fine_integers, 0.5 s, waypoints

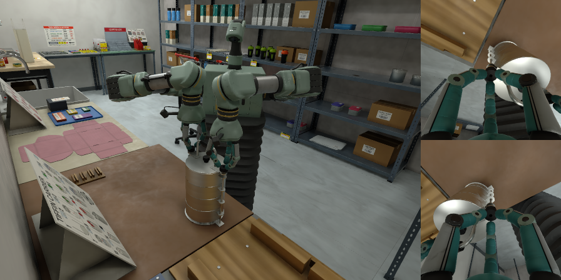R 426 -137 1101, 0 0 -100, -96 28 0, 19, tips 0 -17 147, 15 9 146, -16 9 147. L 543 -15 1103, 0 0 -100, 24 -97 0, 18, tips 0 17 146, 14 -8 146, -15 -10 147. Base. Camera 1208 -11 1499, -90 -7 -43, -9 100 4
42595,-13674,110142,18904,-25076,-49,1903,0,-1733,14673,1477,922,14613,-1552,874,14699,54288,-1491,110253,31187,3759,-30,1846,0,1731,14610,1450,-844,14612,-1466,-975,14679,0,0,0

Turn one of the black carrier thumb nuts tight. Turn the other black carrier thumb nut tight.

42595,-13674,109542,24516,-19717,12,1967,0,-1723,14673,1526,893,14643,-1533,854,14712,54288,-1491,109653,29279,11405,-55,1928,0,1703,14678,1537,-826,14671,-1505,-947,14677,-26,-59,7
